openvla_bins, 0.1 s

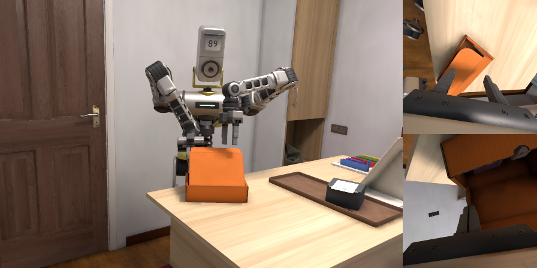R -46 100 1340, -1 59 -80, 100 -1 -2, 2. L 112 31 1337, -4 100 -2, 46 0 -89, 65. Base. Camera 507, 4 -98 -20

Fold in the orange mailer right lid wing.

128 128 128 128 128 128 0 117 132 128 138 150 130 152 128 128 128
